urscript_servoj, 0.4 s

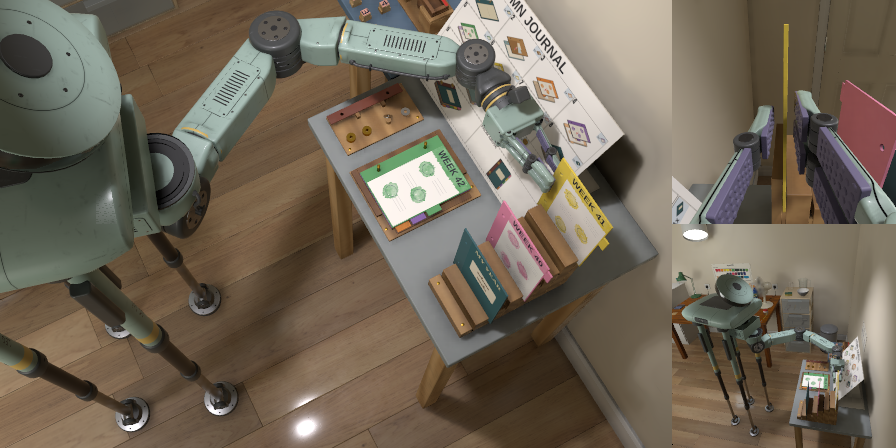R joints -55 85 86 83 8 47 84, 858 -103 1030, 25 -97 0, -97 -25 2, 17. Torso joints 620. Base. Camera 425 -567 2198, 5 37 -93, 98 -22 -3
servoj([-0.9552, 1.4890, 1.5001, 1.4520, 0.1446, 0.8255, 1.4696])
rq_move(219)
set_torso([0.620])
set_base([0.000, 0.000, 0.0000])

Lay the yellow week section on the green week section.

servoj([-0.9535, 1.4889, 1.5004, 1.4537, 0.1457, 0.8200, 1.4681])
rq_move(255)
set_base([0.000, 0.000, 0.0002])
